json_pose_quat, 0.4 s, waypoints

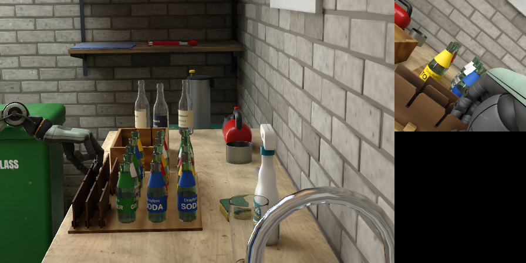R 276 -363 973, 12 -36 -93, 30 -88 38, 12, tips 20 41 148, 31 72 150, 8 72 150, -13 48 80. Base. Camera -1303 -1178 1466, 93 29 -22, 29 -96 -1
{"arm": {"position": [0.276, -0.363, 0.973], "rotation": [0.191, 0.968, 0.160, 0.029], "gripper": 0.012, "thumb": [0.020, 0.041, 0.148], "index": [0.031, 0.072, 0.150], "middle": [0.008, 0.072, 0.150], "ring": [-0.013, 0.048, 0.080]}, "base": [0.000, 0.000, 0.000]}

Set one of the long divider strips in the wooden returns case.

{"arm": {"gripper": 0.002, "thumb": [0.020, 0.045, 0.148], "index": [0.031, 0.066, 0.150], "middle": [0.008, 0.065, 0.150]}}
